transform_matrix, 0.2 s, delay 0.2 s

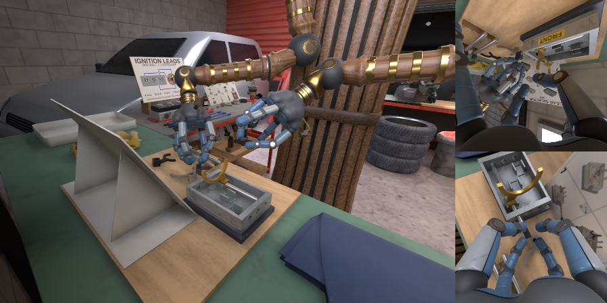R 434 -280 100, 40 46 -79, 29 -88 -37, 33, tips 0 -26 179, 26 0 178, 0 27 178, -26 -1 179. L 381 -137 182, 53 -57 -63, 15 79 -59, 16, tips 0 18 178, 146 0 157, 0 -18 179, -146 0 157. Base. Camera 876 114 395, -77 -48 -42, -54 84 3
right matrix: 0.871 0.292 0.395 0.434 0.085 -0.882 0.464 -0.280 0.484 -0.371 -0.793 0.100; gripper: 0.033; thumb: 0.000 -0.026 0.179; index: 0.026 0.000 0.178; middle: 0.000 0.027 0.178; ring: -0.026 -0.001 0.179
left matrix: -0.833 0.152 0.533 0.381 -0.220 0.792 -0.569 -0.137 -0.508 -0.591 -0.627 0.182; gripper: 0.016; thumb: 0.000 0.018 0.178; index: 0.146 0.000 0.157; middle: 0.000 -0.018 0.179; ring: -0.146 0.000 0.157
base: 0.000 0.000 0.000

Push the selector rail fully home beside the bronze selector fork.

right matrix: 0.735 0.597 0.322 0.443 0.260 -0.687 0.679 -0.290 0.626 -0.415 -0.660 0.084; thumb: 0.000 -0.027 0.179; ring: -0.026 0.000 0.179
left matrix: -0.833 0.151 0.532 0.382 -0.219 0.793 -0.568 -0.139 -0.508 -0.590 -0.628 0.182; index: 0.145 0.000 0.158; middle: 0.000 -0.018 0.178; ring: -0.147 0.000 0.157
